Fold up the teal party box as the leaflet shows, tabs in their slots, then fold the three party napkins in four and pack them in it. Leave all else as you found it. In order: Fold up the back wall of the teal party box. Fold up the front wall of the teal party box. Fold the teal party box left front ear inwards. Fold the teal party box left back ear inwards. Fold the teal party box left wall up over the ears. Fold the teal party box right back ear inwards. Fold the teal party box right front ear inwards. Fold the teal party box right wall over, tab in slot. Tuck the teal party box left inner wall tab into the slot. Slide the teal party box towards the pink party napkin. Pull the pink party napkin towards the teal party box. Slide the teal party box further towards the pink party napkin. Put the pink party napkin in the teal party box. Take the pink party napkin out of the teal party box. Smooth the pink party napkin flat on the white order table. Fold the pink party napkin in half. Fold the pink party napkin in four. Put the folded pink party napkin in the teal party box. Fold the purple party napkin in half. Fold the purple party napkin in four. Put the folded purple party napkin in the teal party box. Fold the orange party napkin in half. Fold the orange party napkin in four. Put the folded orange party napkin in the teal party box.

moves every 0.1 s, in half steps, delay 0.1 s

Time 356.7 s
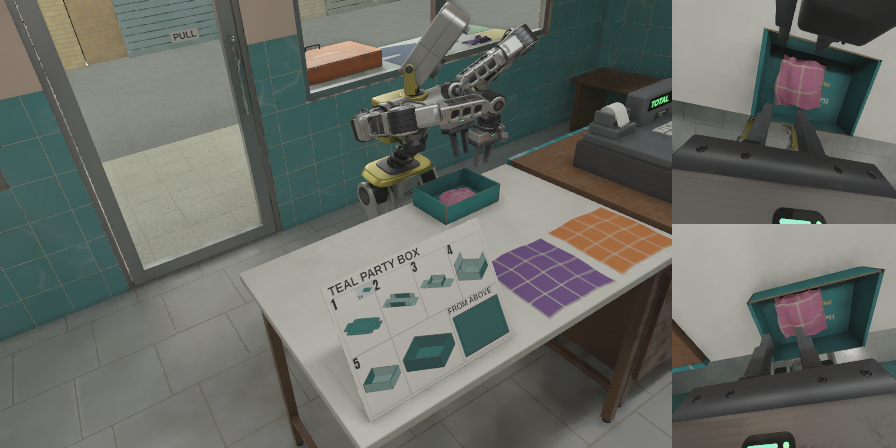C533 R601686614494599511414500449033e535632588 L590685634513597478414500449033e644605673

R511512427486500492517 L531504486504524498504
R513516411483500489500 L539506482505530496500
R512516413483500489508 L538506484505530496500e533524513
R512514413483500489500 L537504485507530498500e532522514
R512514413483500489508 L537504485507530498504
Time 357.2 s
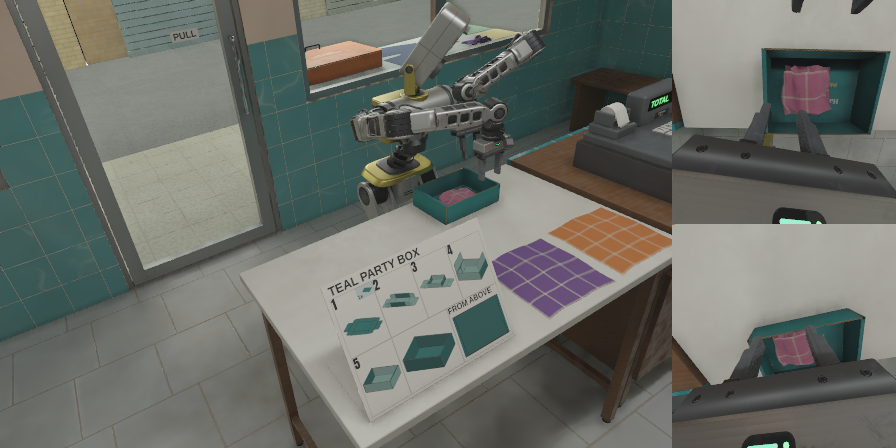C533 R604690593502600496414500449058e531634586 L599687630510598480404504473037e654611676

R513512414483500489500 L538506484505530496500
R510516415483500489508 L538506484505530496500
R512530416483500489500 L537506485505530496500
R512544419485500491509e498520493 L537504485505528496503
R513550421486500492500 L537504485505528496500
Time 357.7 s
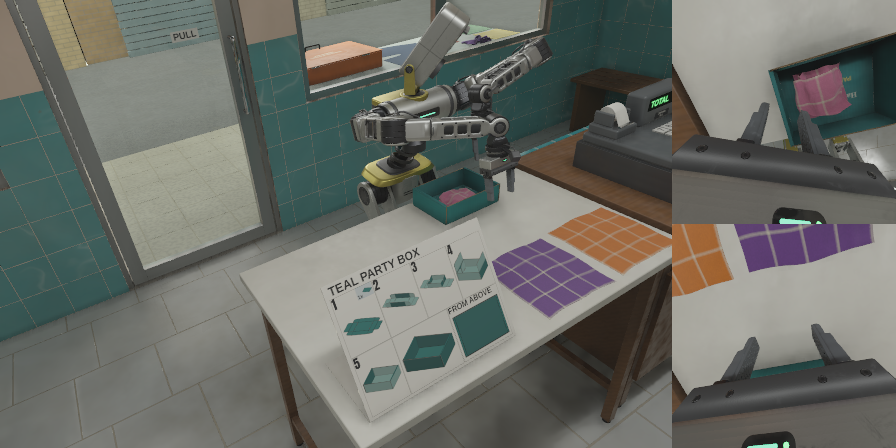C533 R607697570511598482414500449083e529638584 L609688626507598483400507501044e661619679

R513550421485500491508 L537504485507530498500
R513550421485502491500 L538506484507530498500
R513550421486502492508 L538506484505530496504
R513550421486500492500 L537504485505530496500
R513550424486500492500 L537504485505530496500e509512505
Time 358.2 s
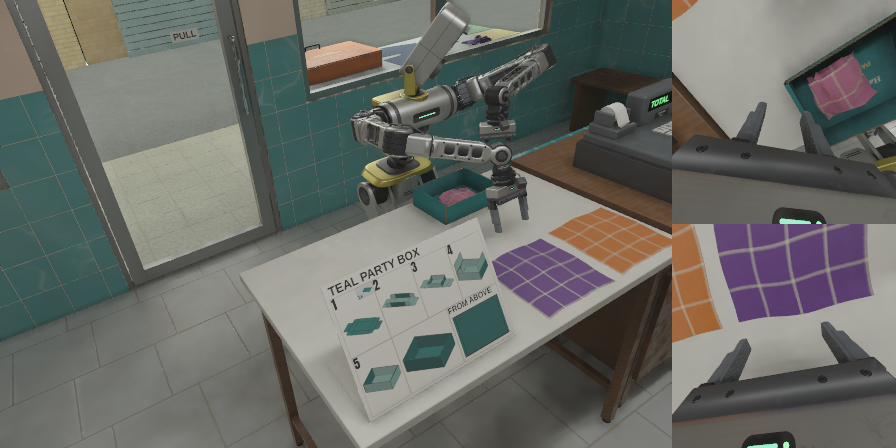C533 R610710548518593469414500449099e531647582 L620690622505599487405509529048e666625681

R511554437489500494500 L538504484505530496500e508510503
R509558456494500495500 L538506484505530496504e508512503
R506544476 L537506485505528496500
R503526492498500499500 L535504487505526496500
R500510500 L522502492504518498500
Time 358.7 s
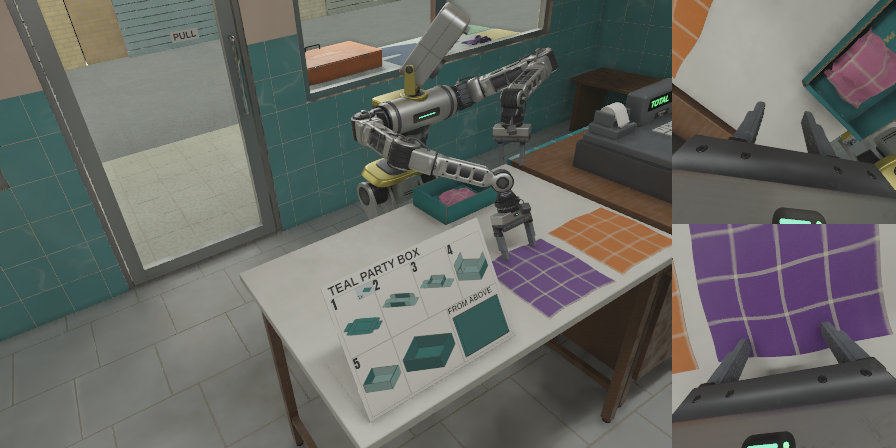C533 R612722538522591464414500449099e535656582 L630691618505599491416509554052e668628681

hold
hold
hold
R495504514503500502500
R489504527506500505500
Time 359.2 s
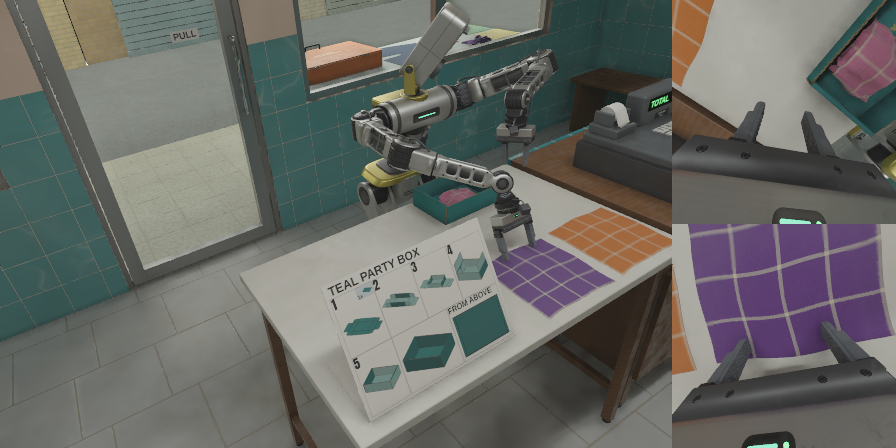C533 R612723539521591464414500449099e534656582 L630691617505600491418509556052e668629681

R486504532509500505500
R486504532508500503500
R486504532506500505500
R486504532508500506500
R486504532509500505500
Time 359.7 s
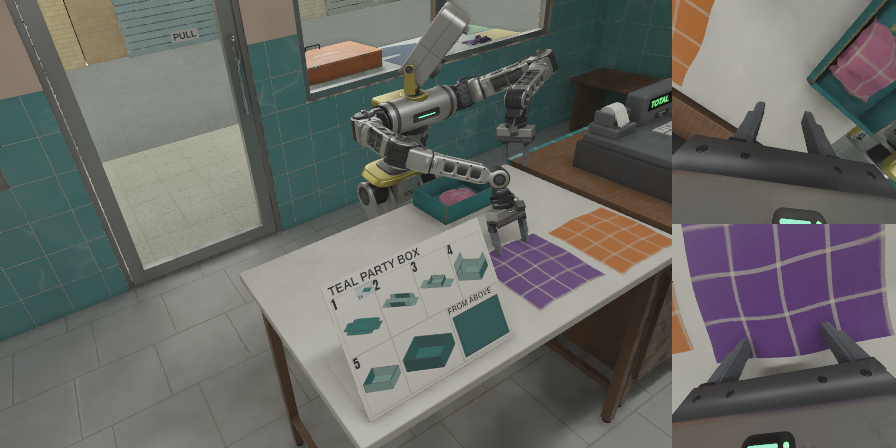C533 R609723547518594470414500449099e531654581 L630691617505599491418509556052e668629681

R487504533509500505500
R486504535508500506500
R487504533508500506500
R486504532509500505500
R486504532508500503500
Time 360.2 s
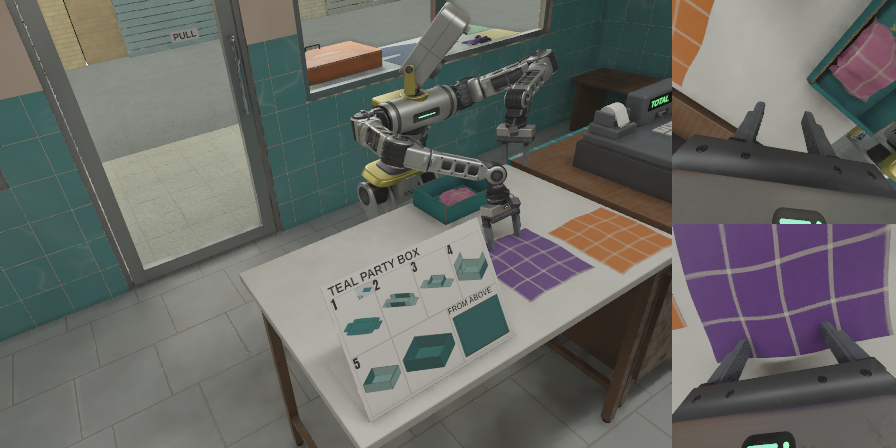C533 R605723555515596476414500449099e528653581 L630691617505599491418509556052e668629681

R484504533506500505500
R484504533508500506500
R486504532509502505500
R487504533509500505500
R487504533508500506500e497492500
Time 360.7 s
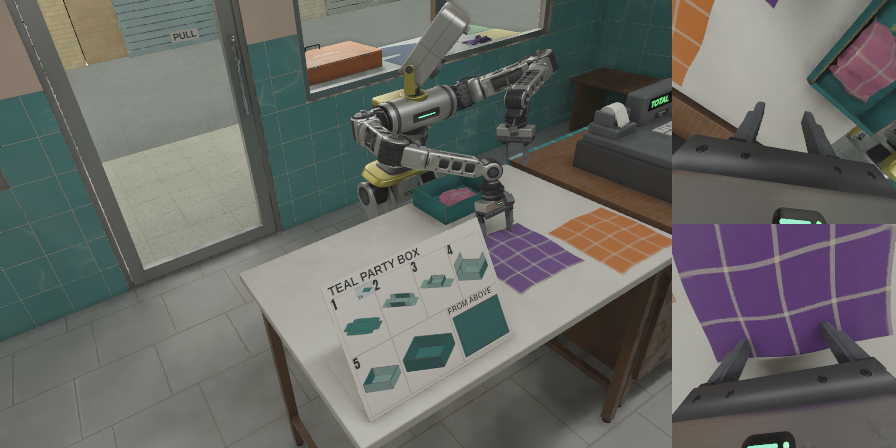C533 R602723563511598482414500449099e526652580 L630691617505599491418509556052e668629681

R487504533508500506500e494490501
R487504533508500503500
R484504533508500503500
R484504533508500506500
R486504532508500506500
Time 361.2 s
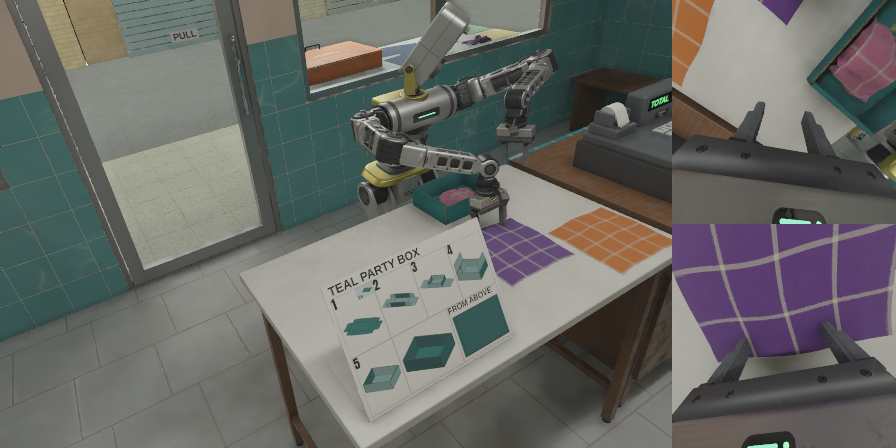C533 R598723571507599488414500449099e525650580 L630691617505599491418509556052e668629681

R486504532509500505500
R486504532509500505500
R486502532506500505500
R486502535505500504500
R487502533505502504500
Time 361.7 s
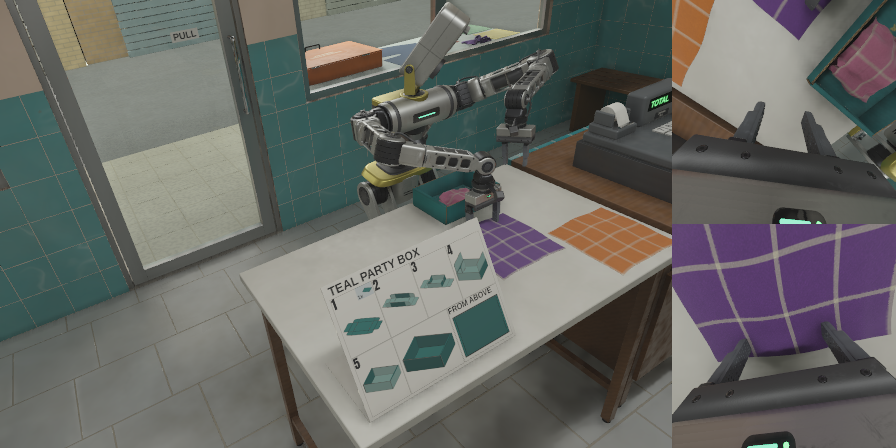C533 R595723579504600494414500449099e523650580 L630691617505599491418509556052e668629681

R486502532505500504500
R486502532505500504500
R487502530
R491502518503500502500
R495498506
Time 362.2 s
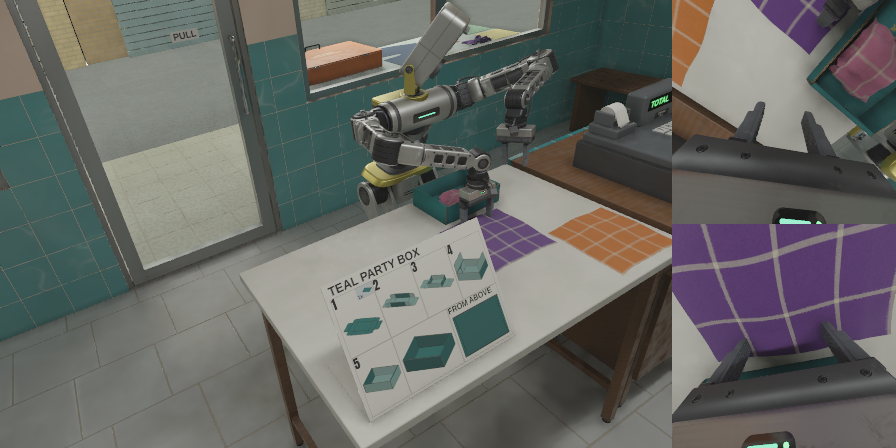C533 R592724587502600497414500449099e522649580 L630691617505599491418509556052e668629681

R500482500502494501500
R500464497500488500492
R494460488500478500493
R489466479499470502495
R484470475499466502500
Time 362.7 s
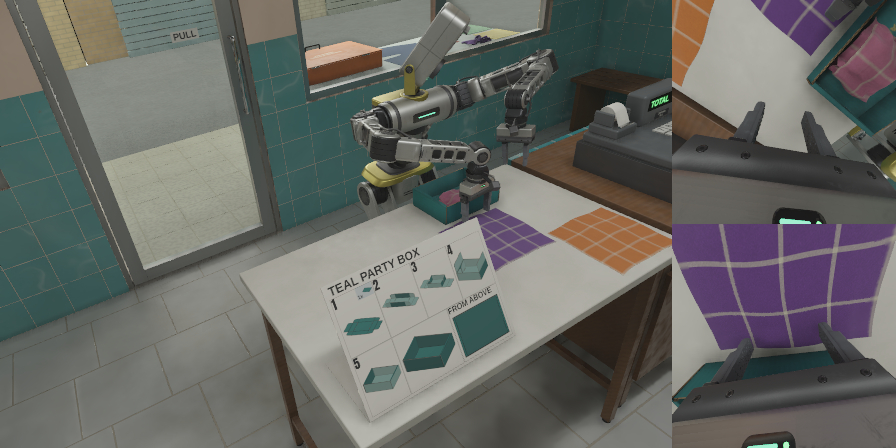C533 R591716584502600497423500436088e520646580 L630691617505599491418509556052e668629681

R484470475499466502492
R484470475500466500493
R485470473500466500492
R484472475499466502500
R484472475499466502494
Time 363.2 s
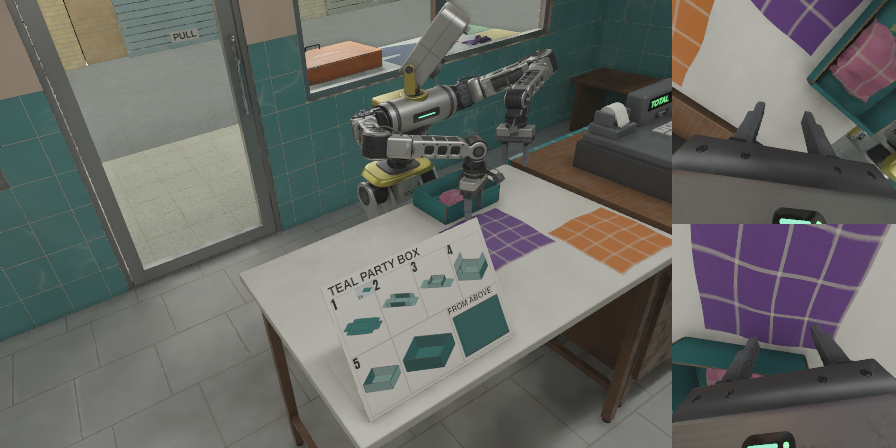C533 R586708577502600497447499415072e514644579 L630691617505599491418509556052e668629681

R484470475499464502500
R485470473499466502493e486488502
R484472475499466502500e488484503
R484472475502466501493
R482472474500466500500
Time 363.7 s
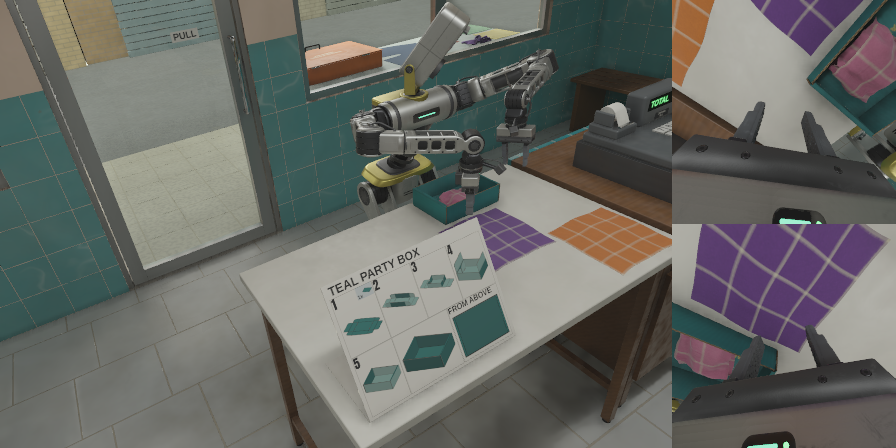C533 R582700570502600497477498403052e509641580 L630691617505599491418509556052e668629681

R486474476499468502500
R491482485499480502500
hold
hold
hold
R503516487500486500500 L496518466502510501500
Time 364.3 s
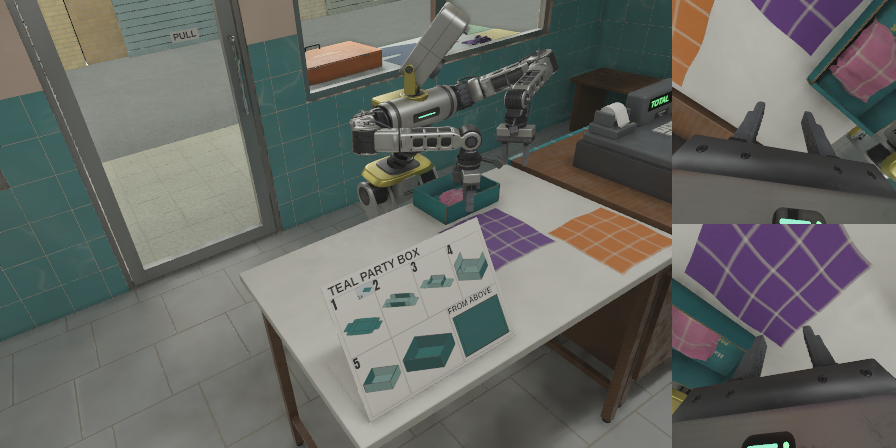C533 R580696567502600497492497400052e508640580 L630691617505599491418509556052e668629681

R502530474502474501500 L491536433504520501500
R501538466503470502500 L488546417506524502500
R503536467502468501500 L487546419504524501500
R503534470500468500500 L488544420503524502500e461528429
R503534470502470501500 L490544419503526502500
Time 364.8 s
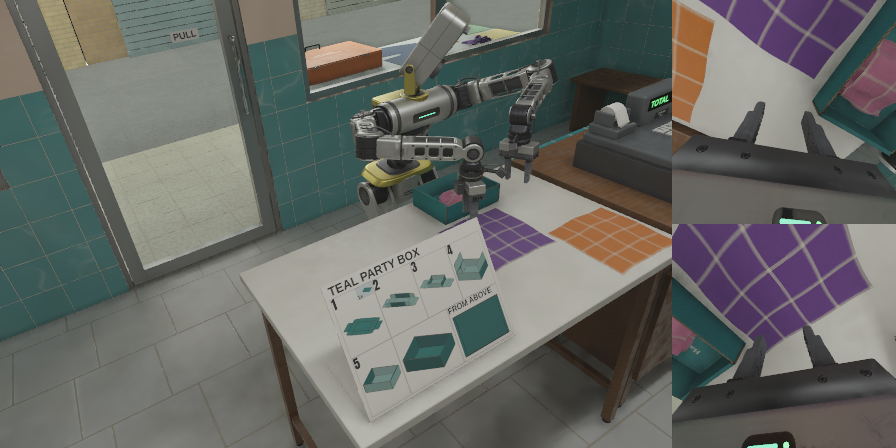C533 R581704560501600499517499401052e510646579 L628701600503600495430505571052e660636663

R502536468502470501500 L491544420504526501500
R502536468500468500500 L490544421504524501500
R502534468500468500500 L488544420504524501500
R502536471502472501500 L490544424503522502500
R502544481502482501500 L494550452502514501500
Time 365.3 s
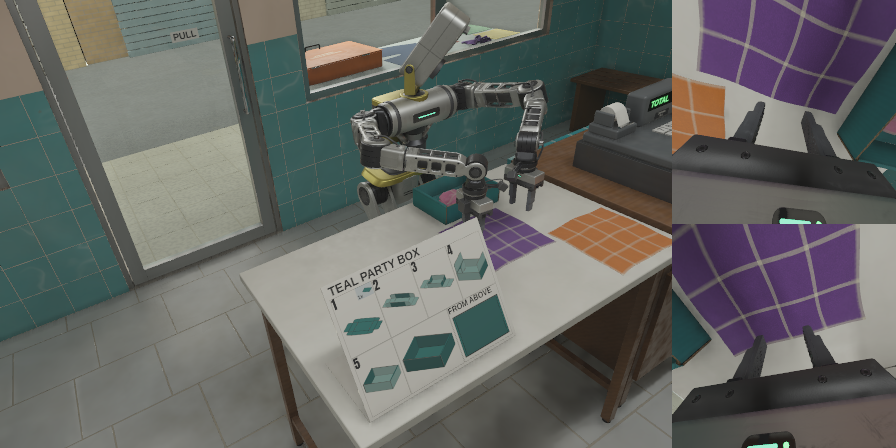C533 R581714552500600500544500410052e515652578 L625713578500600500448500585052e644649645

R502552494 L498554483
R502542501 L501544498
R500528500 L500528500
L500514500
hold
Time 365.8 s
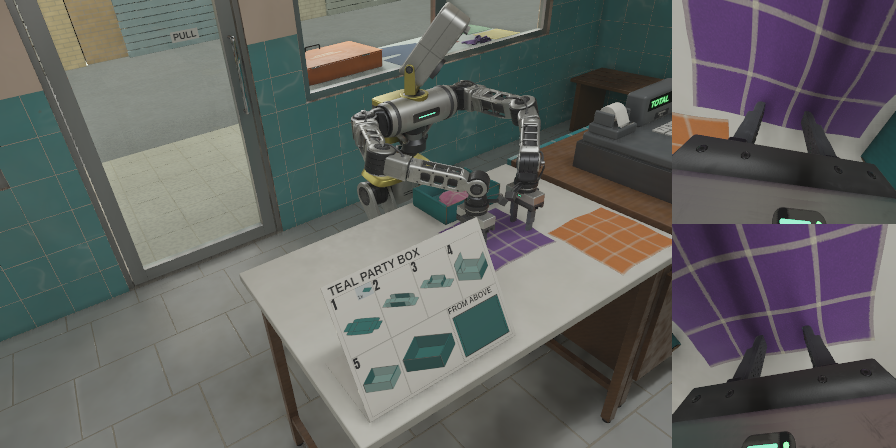C533 R581724550500600501549501413052e516657578 L624724574500600500451500587052e642655643

hold
hold
R498504499500500500492 L500502500500500500492
hold
R499504502500500500493 L500502500500500500492
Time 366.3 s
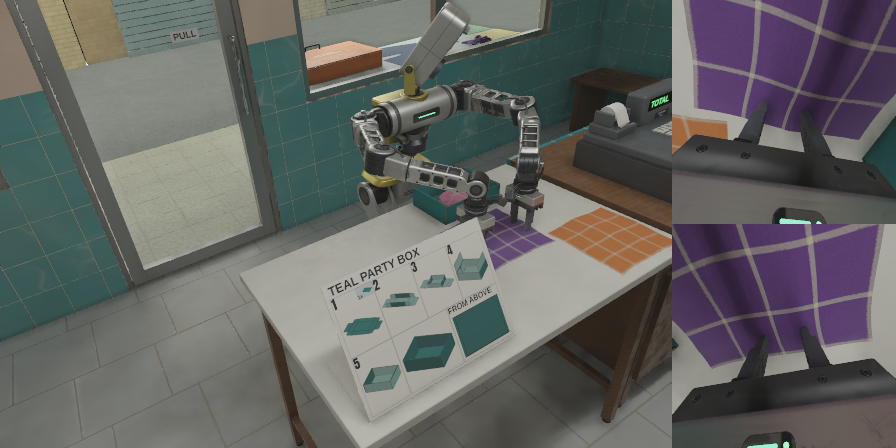C533 R581724550500600500549500413044e516657578 L624724574500600500451500587044e642655643

hold
hold
hold
R500504500502500501492 L501502498500500500492
hold
R500504500500500500496 L500502500500500500496
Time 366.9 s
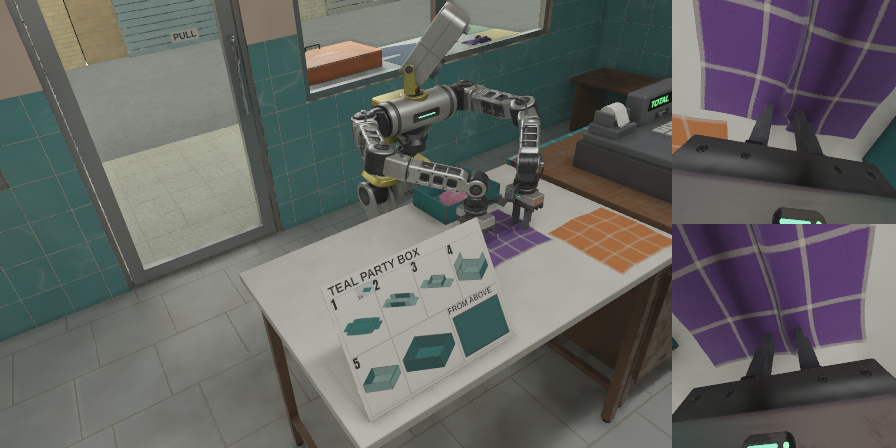C533 R581724550500600500549500413029e516657578 L624724574500600500451500587029e642655643

Le498494499
hold
hold
hold
R498504499500500500492 L500502500500500500492
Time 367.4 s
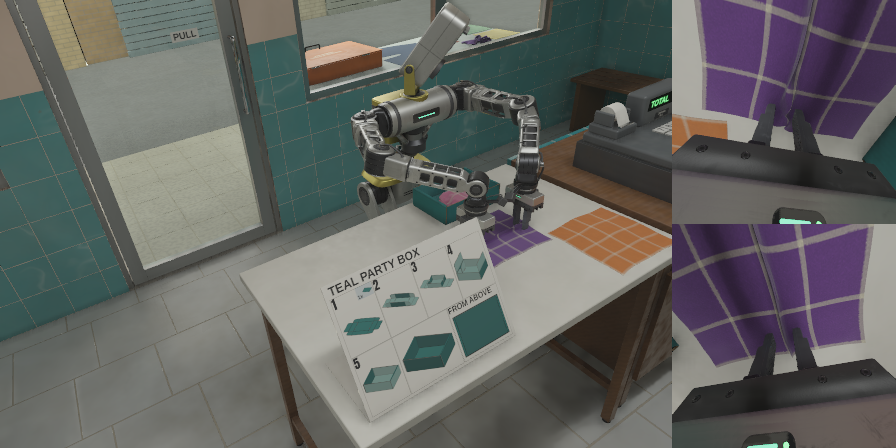C533 R581724550500600500549500413025e516657578 L624724574500600500451500587025e642654643

hold
R498504499502502501494 L501502498500500500494
hold
R500504500500500500500
hold
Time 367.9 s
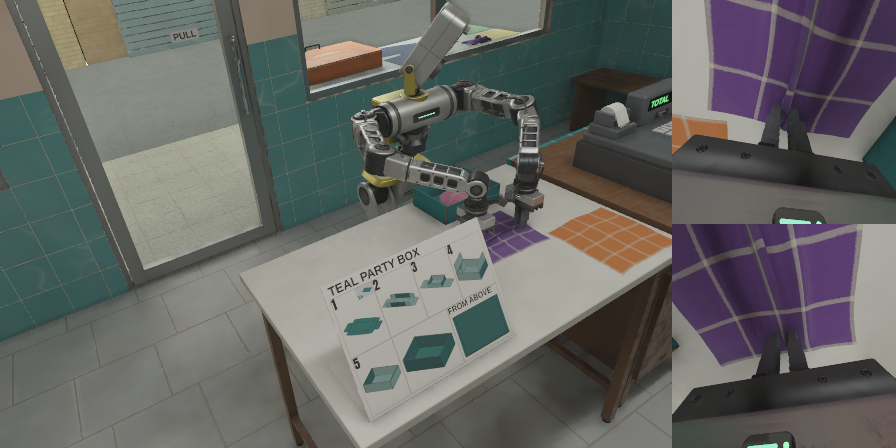C533 R581724550500600501549500413012e516657578 L624724574500600500451500587011e642654643

R498504499500500500495 L500502500500500500496
hold
R498504499500500500497 L501502498500500500497
hold
hold
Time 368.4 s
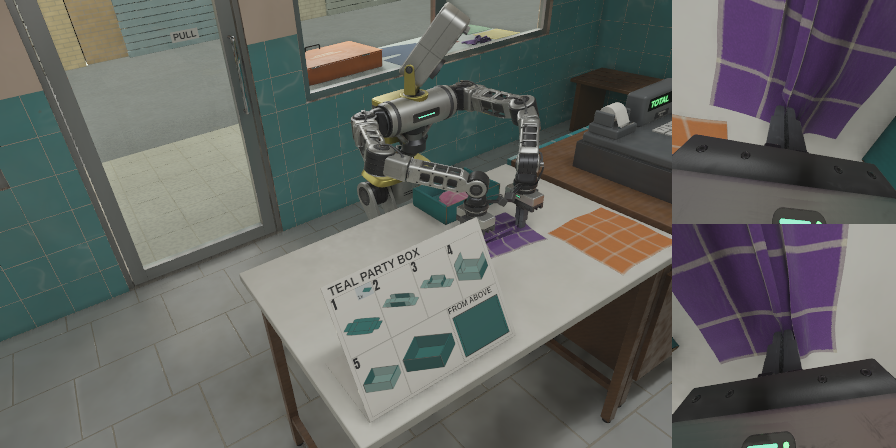C533 R581724550501600500549500413002e516657578 L624724574500600500451500587003e642654643

L502502501
hold
hold
R497494500 L503492500
R498484499 L503482500
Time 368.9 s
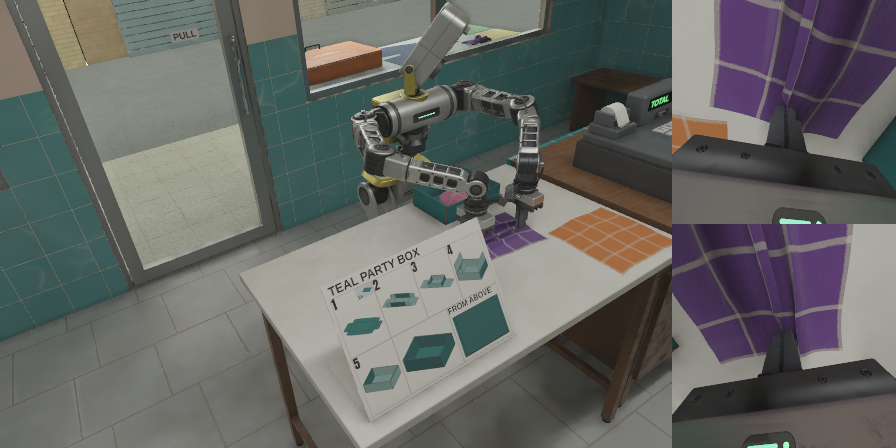C533 R581724550501600500549500413002e516657578 L624724574500600500451500587003e642654643

R498476499 L500474500
R498472499 L500470500
R501462496496500499500 L503462500497500498500
R505452494492498497500 L506452499494498495500
R504446495491498495500 L506446499492498494500
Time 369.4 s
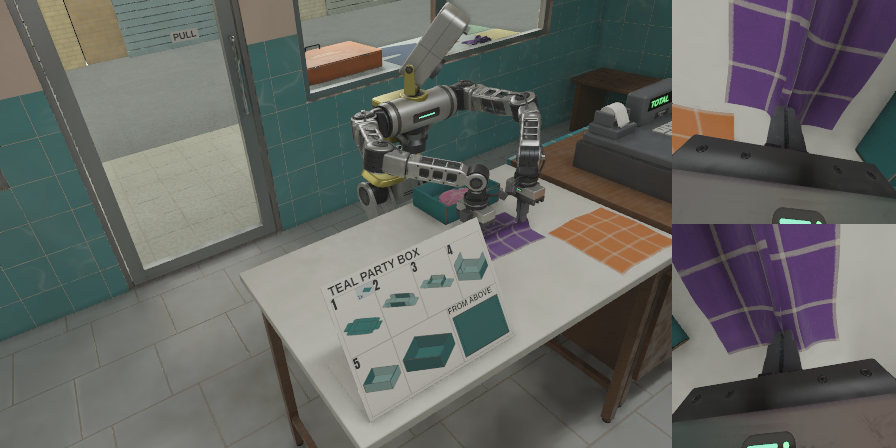C533 R582716549502600498549498413002e514652578 L624715574501600498451502587003e643649644

R504446495491498495500 L504446498492498494500e507462513
R505448494491498495500 L504448498492498494500e504462511
R506448492489498494500 L505448496489498494500e506464512
R511452486488500493500 L511452489488498493500e504470511
R516454477485500493500 L517456481486500492500
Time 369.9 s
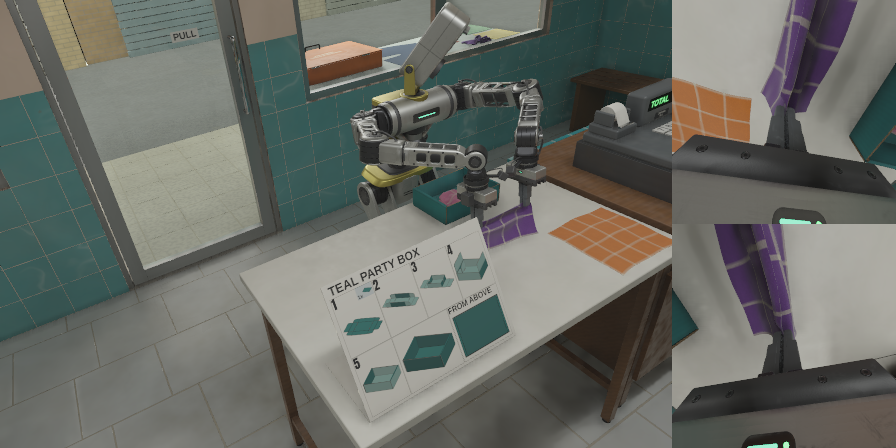C533 R583701548507599489551487415002e512646579 L626701573506599489450513585003e645640647

R518458473485500493500 L520458475486500492500
R520460475486500492500 L521458476486500492500
R518458476485500491500 L521458476486500489500
R517460478486500492500 L520462477486500489500
R509476485491500495500 L511476486
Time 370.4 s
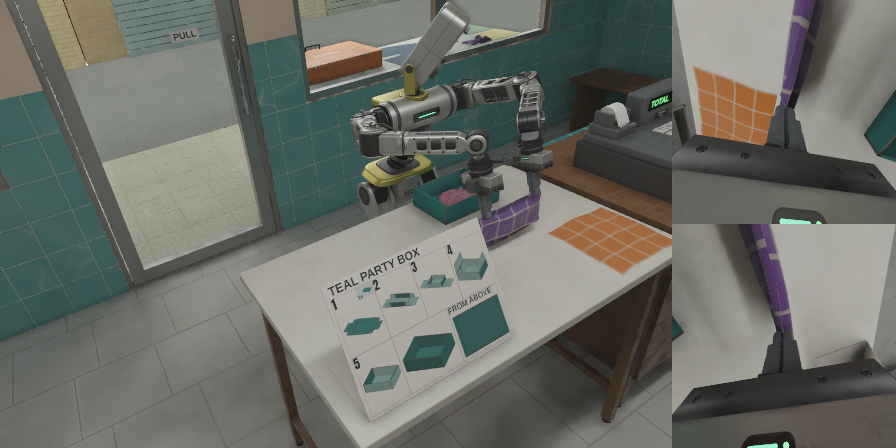C533 R588689542515596476549472417002e513641580 L631689566514596476451528583003e645635649

hold
hold
hold
hold
hold
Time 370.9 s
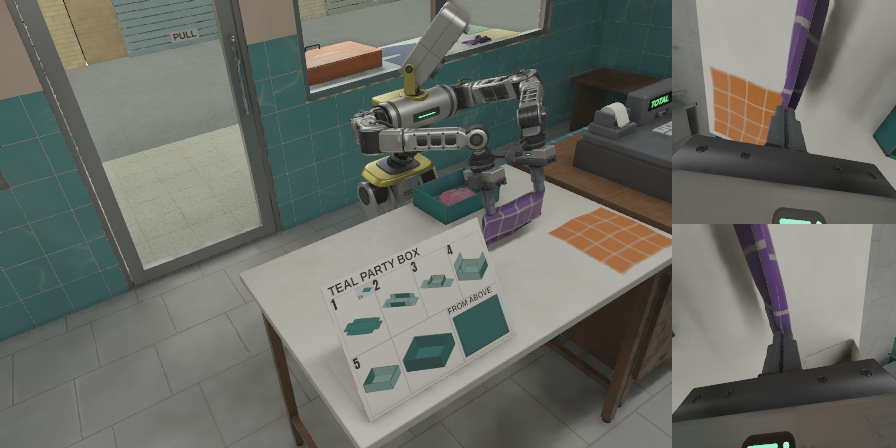C533 R589688540516595474549469418002e513641580 L632687565515595474452530582003e644635649

hold
hold
hold
hold
hold
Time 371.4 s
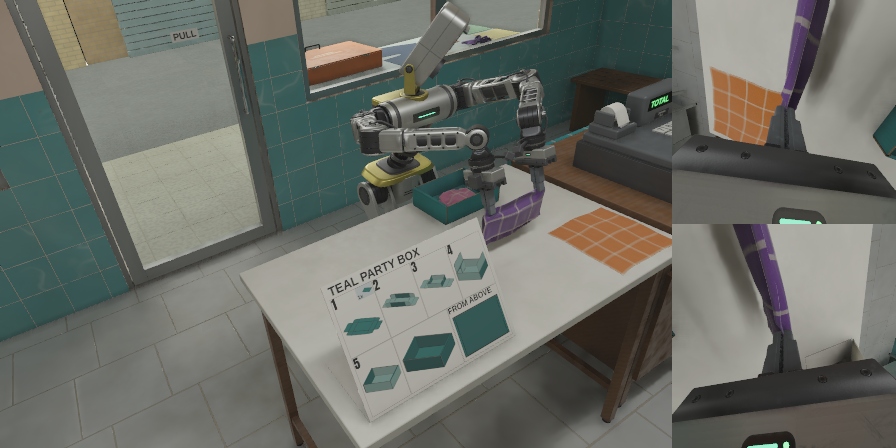C533 R589688540516595474549469418002e513641580 L632687565515595474452530582003e644635649

hold
hold
hold
hold
hold
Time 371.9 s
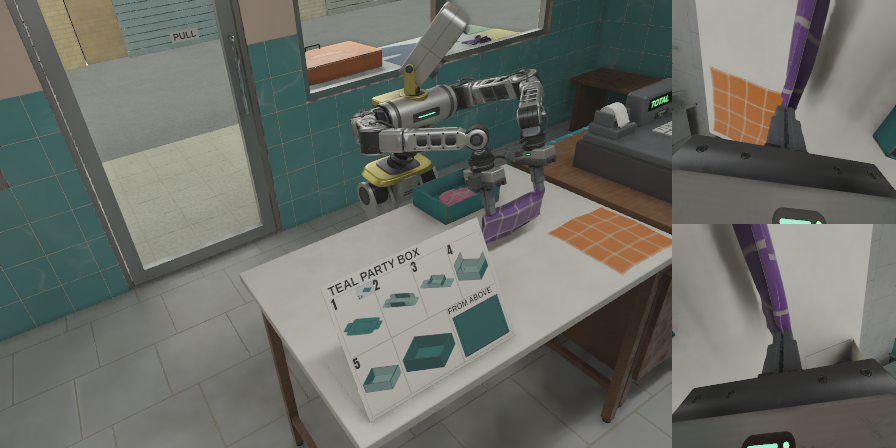C533 R589688540516595474549469418002e513641580 L632687565515595474452530582003e644635649

hold
R501512498 L501514498
R502526497 L502526497
R501534496 L502534497
R500532497e500506500 L503532500e503508500
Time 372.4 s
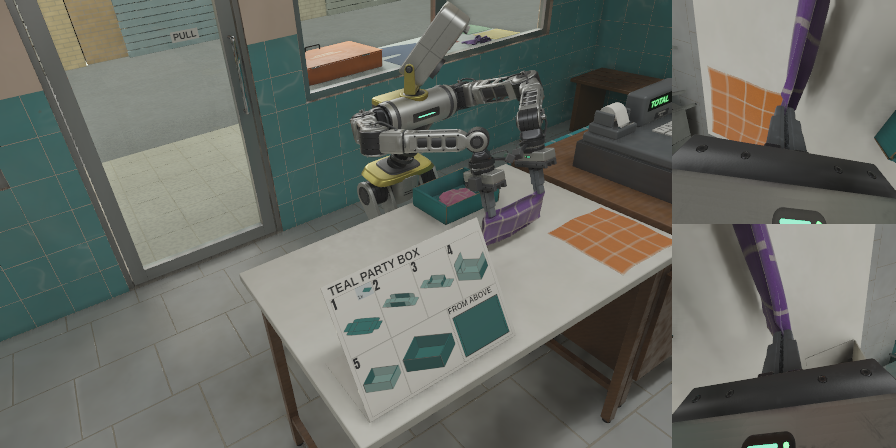C533 R590691540516595474549469418002e513643579 L632691565515595474452530582003e645637648

R494526508 L498526509
R489520517502500501500 L491520518
R486520522 L487518523502500501500
R486520522502500501500 L487518523
R483522525502500501500 L486522525503500502500
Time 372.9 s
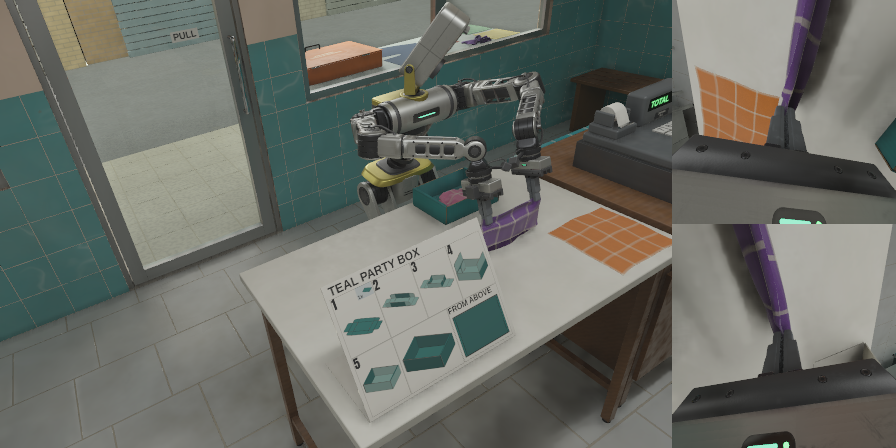C533 R588698543516596475549470418002e510644579 L630697568515595474452530582003e648638650

R482524529503500502500 L485524529
R482524529 L484526531503500500500
R481524528 L484526531503498500500
R480528530503500502500 L484528531504498501500e507498508
R481532531505500504500 L483530532505500504500
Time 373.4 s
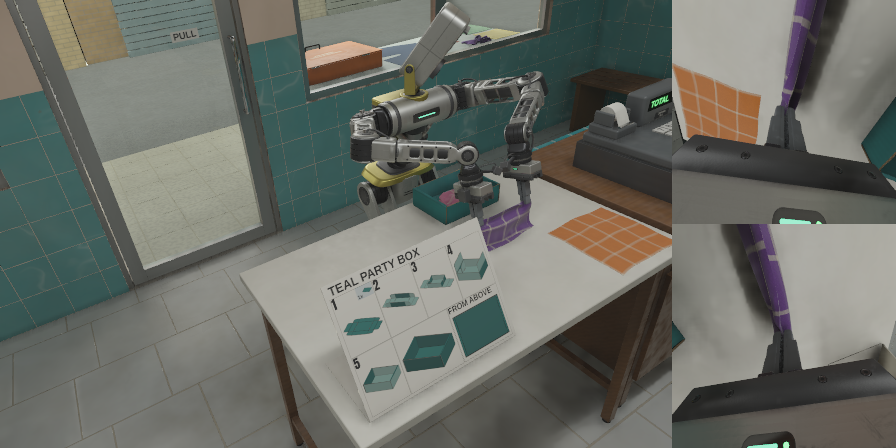C533 R583704551515596476549472417002e504646579 L625704576514596476451528583003e651638652

R480532530505500504500 L481530531
R481532528503500502500 L481530531504500501500
R482532529503500502500 L484532531506500502500
R482530529505502504500 L484532531506500502500
R482526527505500504500 L486526527504500501500
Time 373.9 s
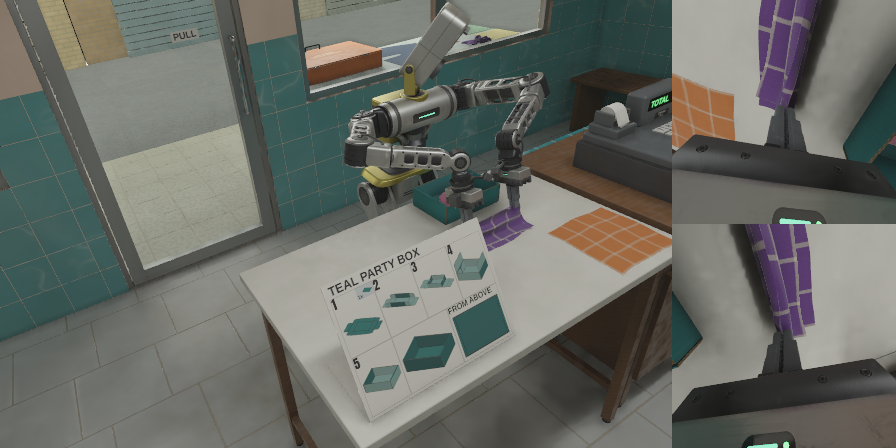C533 R578713559512597480550477416002e500649579 L621713584511597480451523584003e653640653

R483522522503500502500 L487520523504500501500
R485520519503500502500 L488520521505500504500
R488520519504500505500 L488520521505500504500e503500502
R487518520504500505500 L490518520
R487518520503500502511 L490516520504500501511
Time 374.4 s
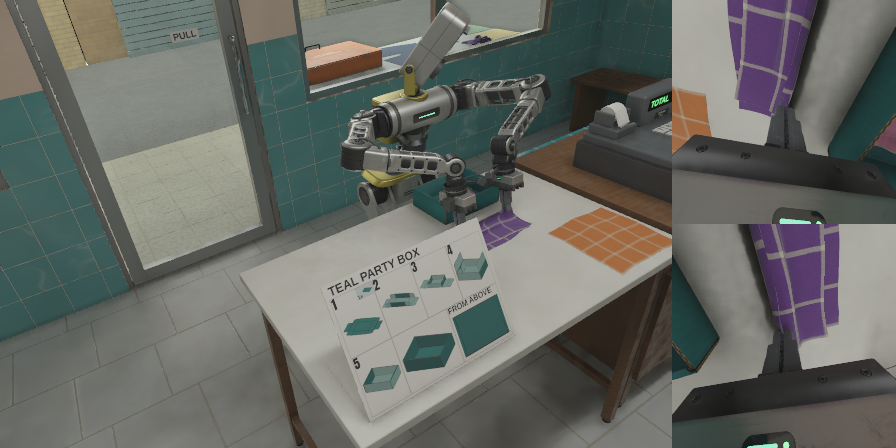C533 R575719565510598484550481416002e498651579 L617718590509598483450519585003e654641654

R491512511 L493512512
R498504506502500501513 L496504505502500501513
hold
R499498502 L499500502
R499498502 L498498503
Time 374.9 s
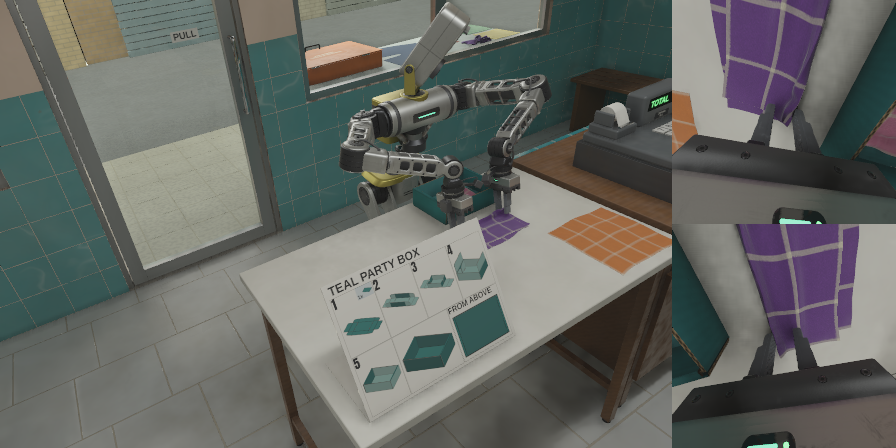C533 R573721568509599485550483415026e497652579 L616720593509599485450517585027e654642654

R496498505 L496498505
R494496511502500501500 L493496509502500501500
R491494515503500502500 L491496515504500501500
R489494517503500502500 L490494520504500501500
R491492518504500501500 L489490517503500502500
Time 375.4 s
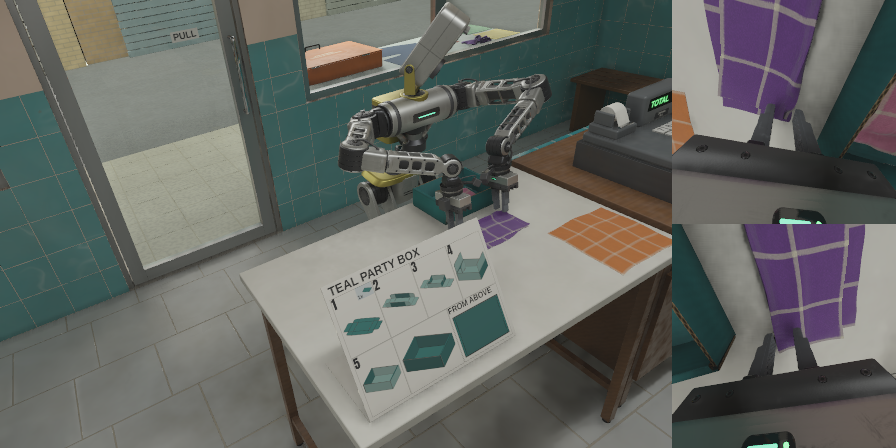C533 R571720570508599487551485415026e496651579 L614720595508599487450515585027e654641654

R494470511506500502500e498480503 L493470509505500504500
R498446503506500505500 L498448503505500504500
R500434500505500504500 L500434500505500504500
R503438500505502504503 L501438498505498504500e497472508
R505460494506514502500 L502458497503486502500
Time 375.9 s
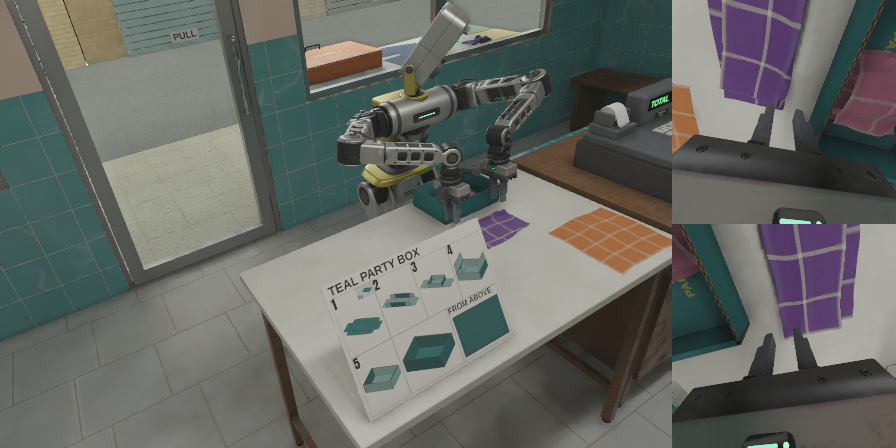C533 R570708572505599491551490414026e496645580 L613708597505599491449510586027e655636657

R510482487504528501500 L502480497498472503504
R512494484502534501500 L504490495496466505500
R514492485502536501503 L504490495495466504500
R514492485502536501500 L504490495495466504500
R512492484503534500503 L504492495495466504504
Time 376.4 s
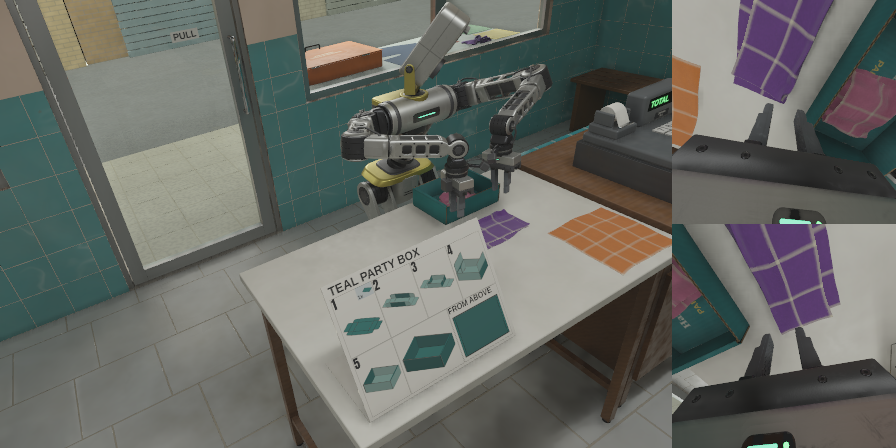C533 R573703569502600494526494404032e501643580 L613702596504599490428510569031e655633658

R512494484503534500500 L505490494495466504500e496486505
R511494486502534501500 L504490495495466504500
R513492487502534501500 L504490495495466504500
R514492485500534500504 L505490496495466504505
R514492485500534500500 L504490495495466504500
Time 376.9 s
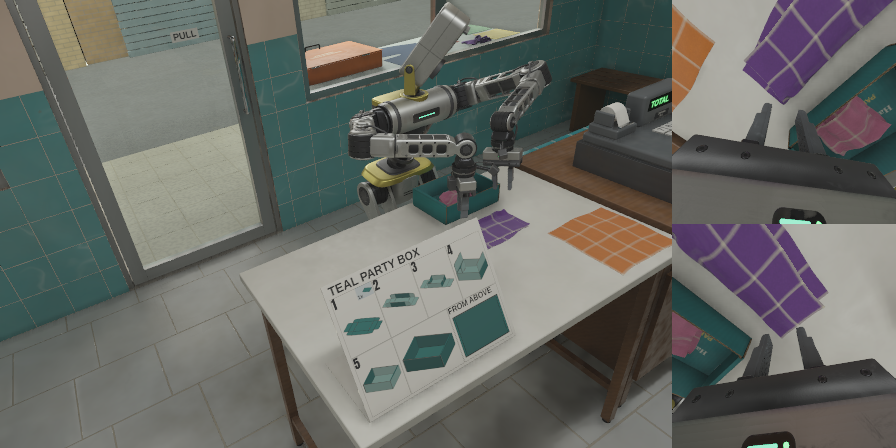C533 R576701565500600496494496400039e506643580 L615700595505599486410510542040e655631659

R512492484503534500500 L504490495495466504500
R514492485503534500500 L504490495495466504500
R513494487503534500504e520490503 L504490495495466504504e495486504
R513492487502534501500 L504490495495466504500e493484502
R512492484502536501500 L504490495495466504500
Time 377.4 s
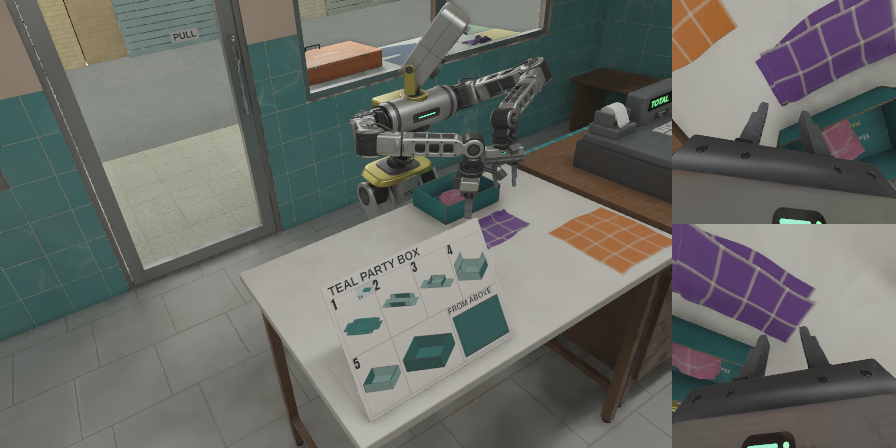C533 R580699561499600498462498407043e512641580 L616697594506598483401508511044e654628660

R512494484502534501500 L506490495495466504500
R511494486503534500505 L506492495495466504504
R513492487503534500500 L505490496495466504500
R514492485502534501500 L504490495496468502500
R514492485502534501500 L504490495496468502500
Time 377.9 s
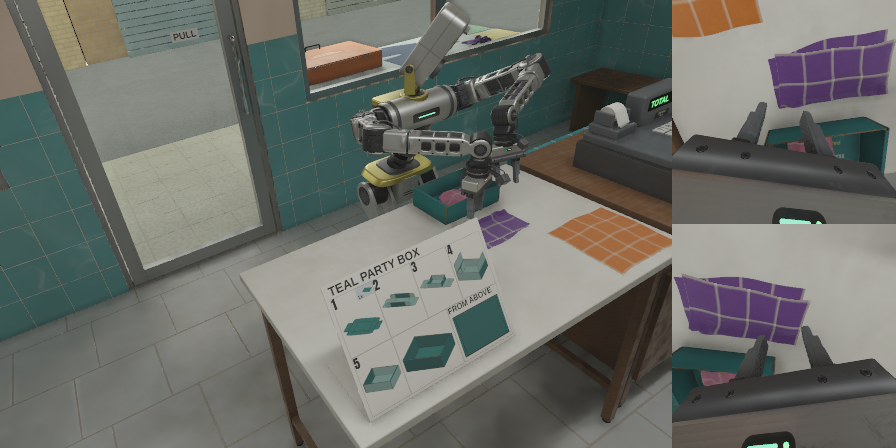C533 R583697557498600501434499425048e517640580 L617694592509598480403505478048e653626661

R514494485502534501504 L505490496495466504505e492484504
R514494485503534500500 L505490496495466504500
R513492487501532498500 L504490495495468504500
R509494492500520500500 L502494497496480502500
R502498497
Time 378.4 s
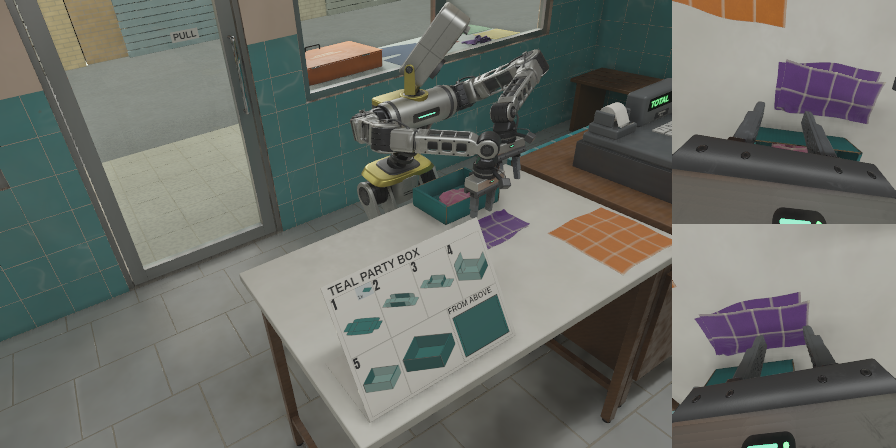C533 R587695553498600503415500448052e522640581 L618692591512597479413500450053e651623661

hold
hold
R519520507502500501500 L476522489
R537538514503500502500 L453544479
R546548515506500502500 L445554473
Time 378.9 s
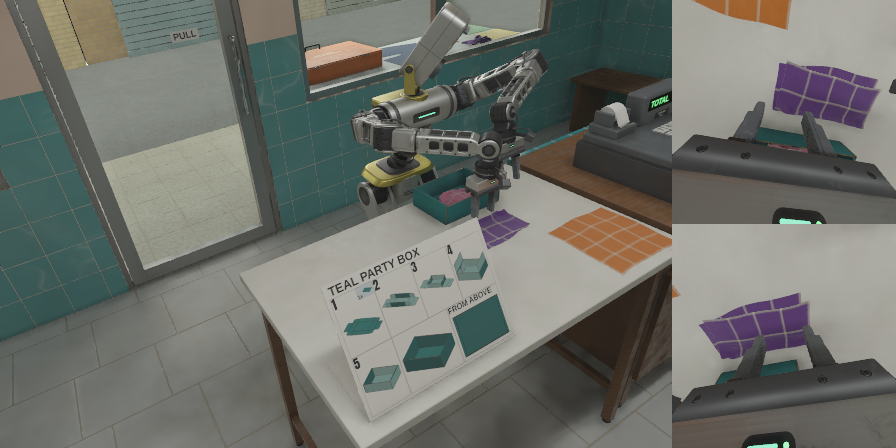C533 R590698554497600504414500449052e527643582 L615695590512597479414500450053e648625657

R545546514506500502500 L445552473
R545544517505500504500 L445552473498500499500e453522456
R545546517505500504500 L445552473e451522459
R545546517503500502500 L445550473497500500500
R542546515503500502500 L448550475
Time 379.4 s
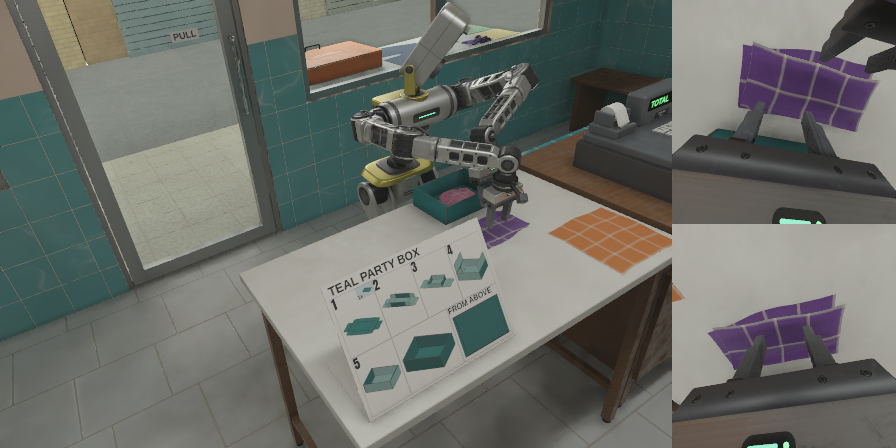C533 R602710558494599510414500449052e542651586 L600709582513597479414501449053e636632645

R527550508 L468554486
R509554502 L489556494
R500544500 L500544497
R500528500 L500526500
R500512500 L500512503
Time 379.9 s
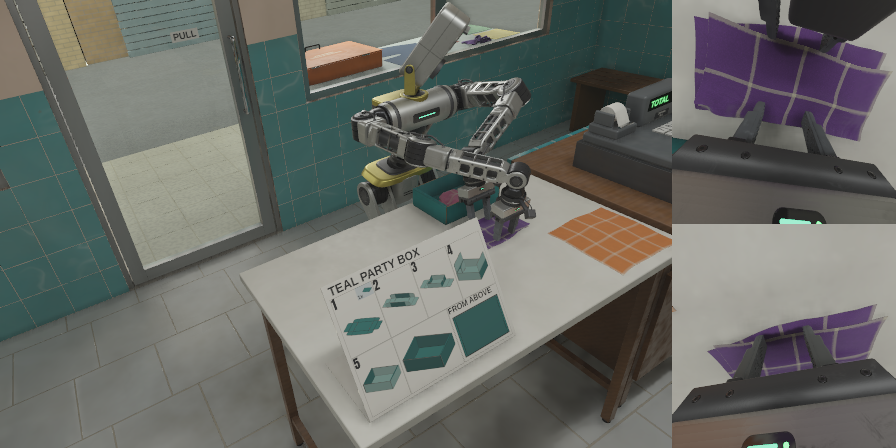C533 R607723560493599511414500449052e548659589 L594722580513597478414500449053e632640640

hold
hold
hold
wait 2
R500502500500500500492 L501500498500500500492
hold
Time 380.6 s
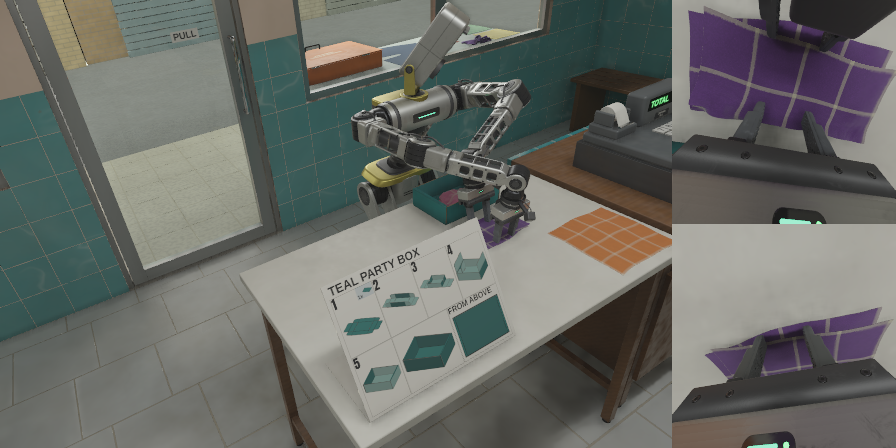C533 R607723560494599510414500449044e548659589 L594723580513597478414500449045e632640640

R498502499500500500492 L501502498500500500492
hold
R500502500500500500497 L500500500500500500497
hold
R500502500502500501492 L500500500500500500492
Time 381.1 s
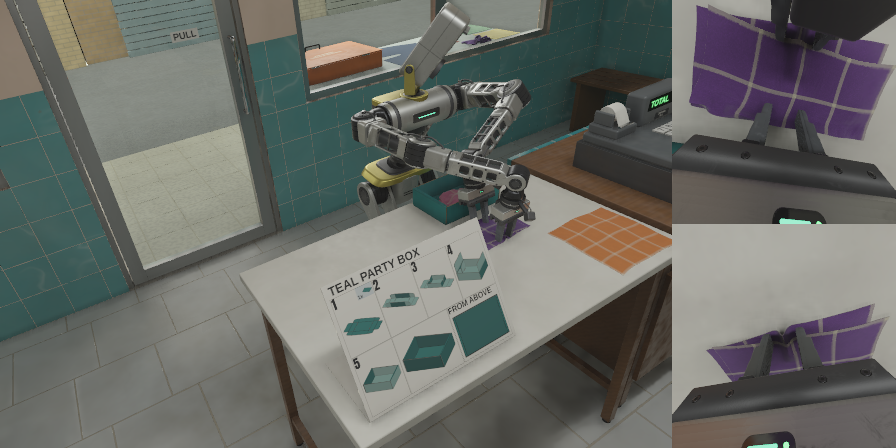C533 R607723560494599510414500449033e547659588 L594723580513597478414500449034e632640640

hold
R500502500500500500492 L500500500500500500492
hold
hold
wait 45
R500502500500500500493 L500500500500500500492
